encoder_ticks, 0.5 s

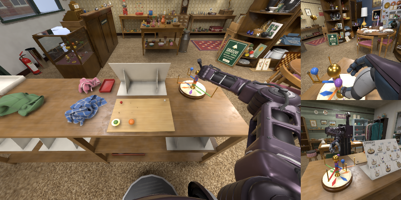R joints 85 58 -96 74 34 -61 141, 651 -459 198, 71 2 -70, 3 -100 0, 34, tips 13 16 104, 20 63 105, 6 63 105, -8 34 55, -18 33 50. Torso joints 688. Base. Head -10 47. Camera 129 -17 589, 67 -12 -73, -17 -98 0
3018,2703,959,2885,2432,1359,3650,34,13,16,104,20,63,105,6,63,105,-8,34,55,-18,33,50,688,0,0,2048,1934,2583

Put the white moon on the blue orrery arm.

3020,2711,961,2899,2433,1353,3649,36,13,13,105,20,67,106,5,59,103,-8,34,55,-17,33,50,688,0,0,2048,1935,2583
